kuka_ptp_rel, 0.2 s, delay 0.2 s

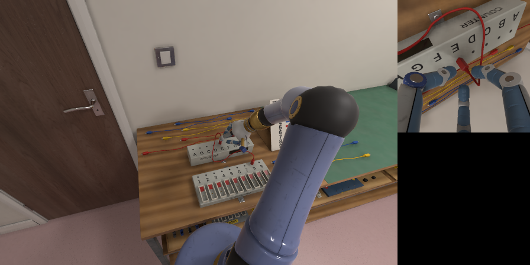R joints 48 28 19 108 42 41 -107, 544 -142 917, 45 38 -80, 57 57 59, 26, tips 0 -21 147, 19 11 147, -18 11 146. Torso joints 480. Base. Head -15 44. Camera 20 129 1509, 69 -19 -69, -26 -97 0

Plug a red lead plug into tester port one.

PTP_REL {A1 -2.41, A2 -3.00, A3 -2.01, A4 -4.30, A5 -2.15, A6 7.49, A7 14.07}
GRIP(26.2)
